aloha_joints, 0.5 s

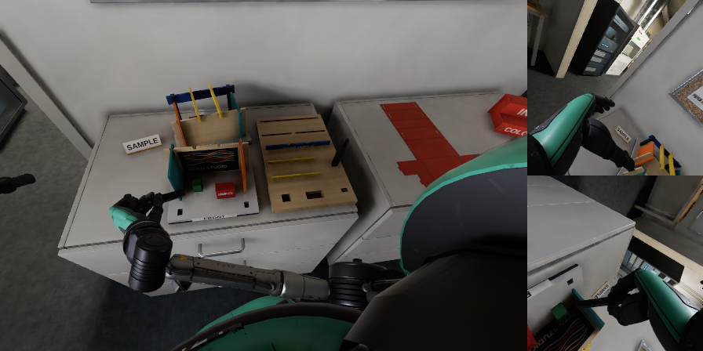R joints 12 4 -57 104 -39 -65 -43, 448 57 843, 82 -46 -33, 34 86 -38, 2, tips 15 38 123, 23 58 125, 6 52 124, -10 43 56, -22 42 51. L joints -14 17 12 143 25 -52 83, 460 221 1026, 65 -70 -31, -71 -70 10, 96, tips 15 12 123, 21 -106 124, 4 -106 125, -13 -107 122, -28 -104 102. Torso joints 274. Base. Head -26 50. Camera 109 -34 1318, 51 -29 -81, -44 -90 4
[-0.250, 0.289, 0.213, 2.502, 0.428, -0.911, 1.443, 1.00, 0.015, 0.012, 0.123, 0.021, -0.106, 0.124, 0.004, -0.106, 0.125, -0.013, -0.107, 0.122, -0.028, -0.104, 0.102, 0.210, 0.066, -0.993, 1.823, -0.676, -1.126, -0.751, 0.02, 0.015, 0.038, 0.123, 0.023, 0.058, 0.125, 0.006, 0.052, 0.124, -0.010, 0.043, 0.056, -0.022, 0.042, 0.051, 0.274, 0.000, 0.000, 0.000, -0.457, 0.868]

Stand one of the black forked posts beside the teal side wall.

[-0.251, 0.290, 0.214, 2.501, 0.429, -0.910, 1.442, 1.00, 0.015, 0.012, 0.123, 0.021, -0.106, 0.124, 0.004, -0.106, 0.125, -0.013, -0.107, 0.122, -0.028, -0.104, 0.102, 0.213, 0.020, -0.983, 1.785, -0.689, -1.178, -0.745, 0.00, 0.020, 0.050, 0.119, 0.021, 0.045, 0.120, 0.006, 0.052, 0.124, -0.010, 0.044, 0.056, -0.022, 0.042, 0.051, 0.274, 0.000, 0.000, 0.000, -0.457, 0.868]
